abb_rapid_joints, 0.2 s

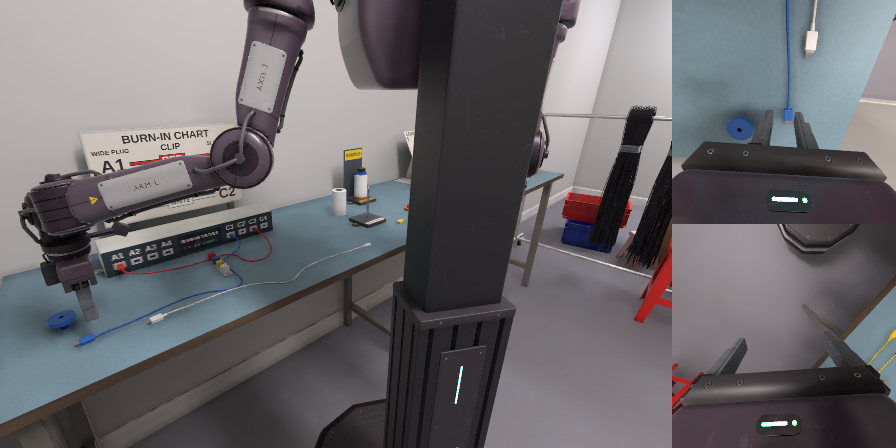R joints -6 -5 36 99 -3 -91 -8, 348 -422 895, 0 0 -100, 42 91 0, 110. L joints -9 14 87 67 -46 -77 79, 89 644 842, 0 0 -100, -87 -50 0, 29. Torso joints 915. Base. Camera -533 278 1230, 91 -18 -37, -20 -98 -1
T_ROB_R: MoveAbsJ [-5.9,-4.6,36.2,98.8,-3.3,-91.4,-8.5], vmax, fine, tool0;
T_ROB_R: g_MoveTo 110.0;
T_ROB_L: MoveAbsJ [-8.6,14.0,86.9,67.3,-46.4,-76.8,78.8], vmax, fine, tool0;
T_ROB_L: g_MoveTo 29.3;
Set_torso [915.4];
Set_base [0.0,0.0,0.0];

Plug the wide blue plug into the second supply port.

T_ROB_L: MoveAbsJ [-9.2,15.0,88.1,65.8,-44.8,-76.3,79.2], vmax, fine, tool0;
Set_base [-0.1,-0.1,0.0];
